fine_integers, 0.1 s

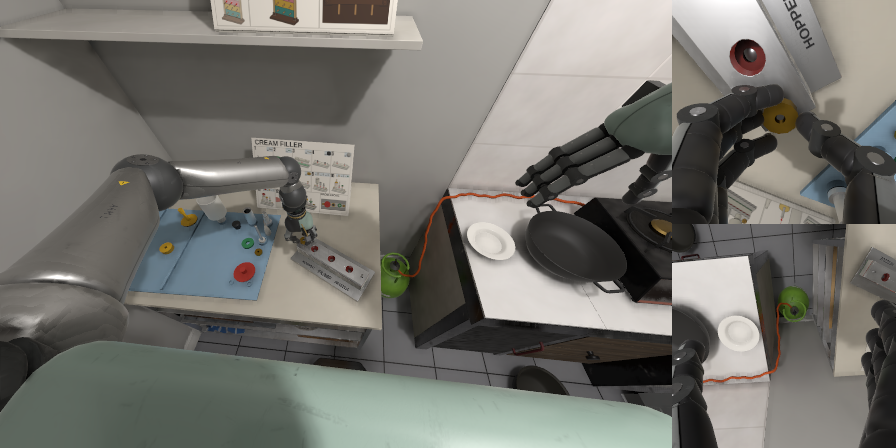R 410 -343 1360, 0 0 -100, 0 100 0, 126, tips 0 -75 145, 23 74 147, 0 74 147, -23 74 147. L 565 176 910, 0 0 -100, -47 88 0, 24, tips 0 19 144, 23 -9 144, 0 -23 147, -23 -12 144. Base. Camera 129 7 1604, 60 6 -80, 10 -99 0
40954,-34322,136020,-8,-31397,-2,12610,0,-7534,14507,2303,7366,14673,0,7367,14673,-2303,7367,14672,56507,17593,90955,-7567,30483,20,2421,0,1862,14372,2303,-948,14401,0,-2329,14729,-2303,-1161,14388,0,0,0

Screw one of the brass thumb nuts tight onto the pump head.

40945,-34356,136020,-11,-31398,-13,12610,0,-7528,14510,2303,7360,14675,0,7360,14675,-2303,7360,14675,56531,17526,90968,307,31415,25,1007,0,1562,14372,2303,-1234,14489,0,-1329,14529,-2303,-1561,14588,5,-1,-4
